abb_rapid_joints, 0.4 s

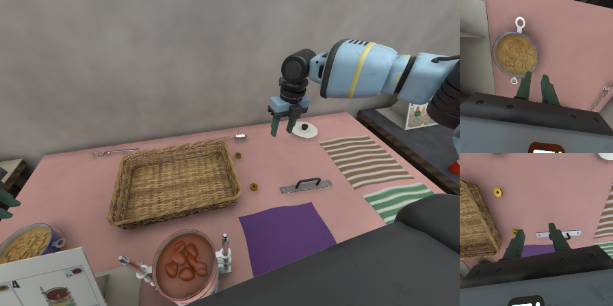R joints 124 47 -110 81 101 -81 31, 564 -340 983, 0 2 -100, 0 -100 -2, 49. L joints 140 48 -145 80 -63 63 -83, 542 438 944, 0 1 -100, 99 -16 0, 21. Torso joints 452. Base. Head -18 46. Camera 163 -25 1368, 66 -22 -72, -31 -95 0
T_ROB_R: MoveAbsJ [123.6,47.5,-109.5,81.4,100.9,-81.0,31.3], vmax, fine, tool0;
T_ROB_R: g_MoveTo 49.4;
T_ROB_L: MoveAbsJ [139.6,48.1,-145.3,80.1,-63.3,63.1,-82.9], vmax, fine, tool0;
T_ROB_L: g_MoveTo 21.3;
Set_torso [452.2];
Set_base [0.0,0.0,0.0];
Set_head [-18.1,45.8];

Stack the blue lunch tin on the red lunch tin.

T_ROB_R: MoveAbsJ [122.7,47.7,-108.3,81.4,100.2,-81.5,31.4], vmax, fine, tool0;
T_ROB_L: MoveAbsJ [131.3,50.1,-138.0,77.6,-68.1,63.0,-82.5], vmax, fine, tool0;
Set_base [0.1,0.0,0.0];
